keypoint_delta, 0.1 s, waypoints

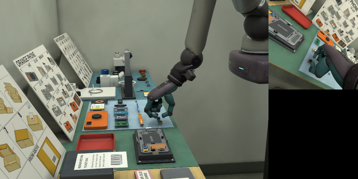R 79 381 1036, 0 100 0, -100 0 -7, 6, tips 17 32 106, 18 62 108, 7 44 74, -10 40 66, -21 39 59. Base. Camera 406, -1 25 97, 100 2 0

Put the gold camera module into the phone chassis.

R499502500506499499495499499t500496500i499504500m500500500r500500499l500500500 B500501500
